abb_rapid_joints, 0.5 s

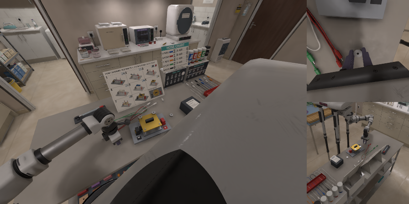R joints -53 89 94 136 95 88 10, 566 -87 28, 1 0 -100, -100 6 -1, 24. Torso joints 649. Base. Camera 230 -56 594, 53 -49 -69, -68 -73 0
MoveAbsJ [-52.9,88.5,94.4,135.7,94.5,87.9,10.4], vmax, fine, tool0;
g_MoveTo 23.9;
Set_torso [648.5];
Set_base [0.0,0.0,0.0];

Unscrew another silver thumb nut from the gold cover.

MoveAbsJ [-52.9,87.2,96.3,135.5,96.9,87.5,14.3], vmax, fine, tool0;
g_MoveTo 17.5;
Set_base [0.0,0.1,0.0];
